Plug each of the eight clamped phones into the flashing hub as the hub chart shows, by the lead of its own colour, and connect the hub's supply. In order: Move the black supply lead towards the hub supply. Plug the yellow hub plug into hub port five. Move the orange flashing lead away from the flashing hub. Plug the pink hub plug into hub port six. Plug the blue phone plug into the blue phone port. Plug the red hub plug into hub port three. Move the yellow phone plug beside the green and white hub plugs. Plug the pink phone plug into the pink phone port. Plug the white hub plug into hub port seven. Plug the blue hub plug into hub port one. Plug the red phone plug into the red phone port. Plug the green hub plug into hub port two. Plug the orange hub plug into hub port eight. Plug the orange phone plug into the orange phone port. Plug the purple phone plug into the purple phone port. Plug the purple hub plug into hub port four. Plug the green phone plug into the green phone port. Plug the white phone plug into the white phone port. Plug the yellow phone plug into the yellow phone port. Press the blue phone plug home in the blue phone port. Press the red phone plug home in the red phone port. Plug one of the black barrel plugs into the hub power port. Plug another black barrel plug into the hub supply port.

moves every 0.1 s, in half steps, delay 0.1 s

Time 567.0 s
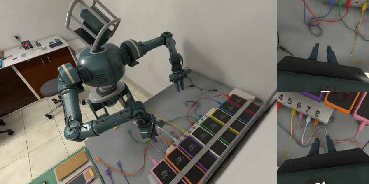C541 R499666343533594495486499401024e408632339 L552665431517594470413500450027e541609523

R430512488502422499500
R432510487500422500500
R433510489500422500500
R434510488500422500500
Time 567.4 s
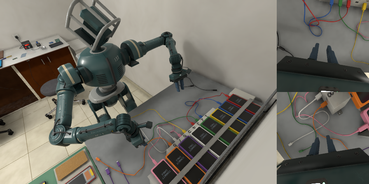C541 R484668341531594514543500410024e394633336 L552665431517594470413500450027e541609523

R434508488500422500500
R434508488500422500500
R434510488500420500500
R434510488500420500500
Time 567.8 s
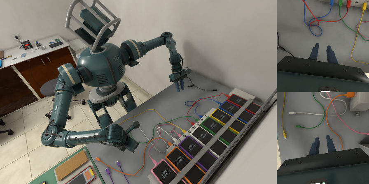C541 R471670338520594527581499442024e388632335 L552665431517594470413500450027e541609523

R434510488500422500500
R432508487500422500500e483486496
R430508488500422500500
R430508488500424500500e477484497
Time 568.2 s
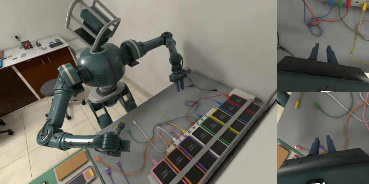C541 R457672336502594534600499497024e384631335 L552665431517594470413500450027e541609523

R427510487500426500500e472474495
R423510487500426500500e461462495
R418512487500428500500e458468498
R416514485500434500500
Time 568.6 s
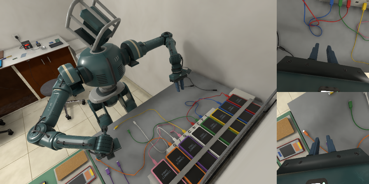C541 R441674333483594530587500550024e378625334 L552665431517594470413500450027e541609523

R418520487500444500500
R428524489500458500500
R453524492500478500500
R474520494
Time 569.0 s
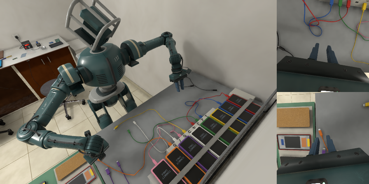C541 R424678330474594521563500578024e367623336 L551665431517594470413500450027e541609523

R488514496
hold
R500502500
hold
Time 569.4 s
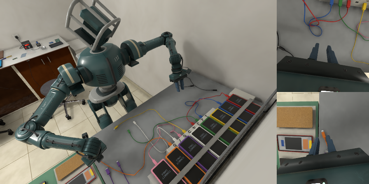C541 R422681330474594521562500578024e364624336 L552665431517594470413500450027e541609523

hold
R495522509500494500500
R491542515501486502500
R492542512501486502500
R498530505500492500500
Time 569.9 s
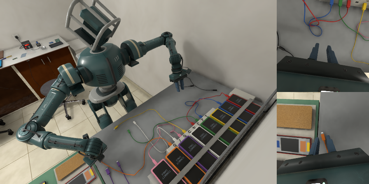C541 R421687332471594519556500583024e364626337 L552665431517594470413500450027e541609523

R499516503500496500500
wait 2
R500500500
hold
R499504498499500498500
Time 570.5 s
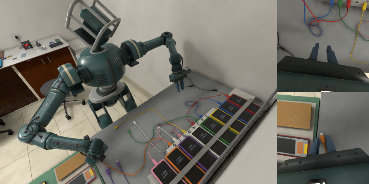C541 R421689332471594519555500584024e364627337 L552665431517594470413500450027e541609523

R501510497
R502512499
R500512500
R500510500
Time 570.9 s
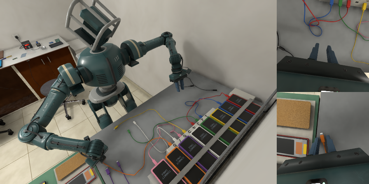C541 R421691332472594519555500584024e364628337 L552665431517594470413500450027e541608523

R500500500
hold
hold
hold
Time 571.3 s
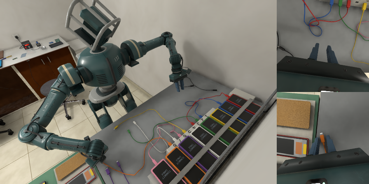C541 R421691332472594519555500584024e364628337 L552665431517594470413500450027e541609523

hold
hold
R499500498500500500476
hold
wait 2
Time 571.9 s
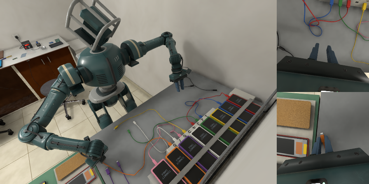C541 R421691332472594519555500584012e364628337 L552665431517594470413500450027e541609523

hold
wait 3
R502480499500502500500
R506460500500508500500
R524450501500526500500
